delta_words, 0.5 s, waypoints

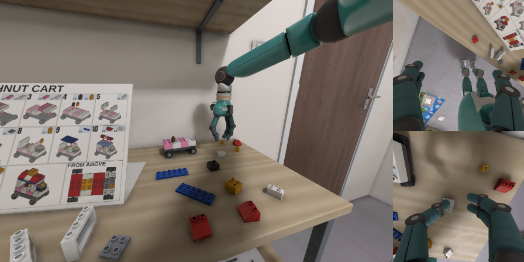R 106 171 536, 0 100 0, 86 0 52, 32, tips 0 -25 146, 12 24 147, -12 24 147. L -405 -104 -7, 0 100 0, 69 0 72, 126, tips 0 75 145, 12 -74 147, -12 -74 147. Base. Head -46 15. Camera 238, 0 27 96, 100 0 0

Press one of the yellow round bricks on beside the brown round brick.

R right 17 up 7 away 64 ccw 38 close 9t500506499i500496499m500496499 L right 0 B500500500 E500500
